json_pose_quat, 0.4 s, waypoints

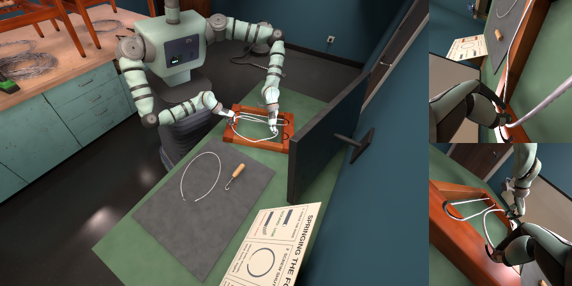R 383 107 58, 19 16 -97, 74 63 24, 0, tips 13 35 105, 14 45 106, 6 38 52. L 564 261 61, 34 30 -89, -65 76 0, 4, tips 12 -27 105, 13 -50 105, 5 -37 63. Base. Camera 988 -448 834, -53 39 -76, 58 82 1
{"right": {"position": [0.383, 0.107, 0.058], "rotation": [0.052, 0.417, 0.901, 0.110], "gripper": 0.000, "thumb": [0.013, 0.035, 0.105], "index": [0.014, 0.045, 0.106], "middle": [0.006, 0.038, 0.052]}, "left": {"position": [0.564, 0.261, 0.061], "rotation": [0.219, -0.337, 0.912, 0.081], "gripper": 0.004, "thumb": [0.012, -0.027, 0.105], "index": [0.013, -0.050, 0.105], "middle": [0.005, -0.037, 0.063]}, "base": [0.000, 0.000, 0.000]}

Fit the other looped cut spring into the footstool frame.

{"right": {"thumb": [0.020, 0.075, 0.077], "index": [0.024, 0.003, 0.074], "middle": [0.006, 0.037, 0.053]}, "left": {"position": [0.564, 0.262, 0.060], "rotation": [0.218, -0.336, 0.912, 0.081], "thumb": [0.012, -0.027, 0.104], "index": [0.013, -0.051, 0.105], "middle": [0.005, -0.037, 0.062]}}
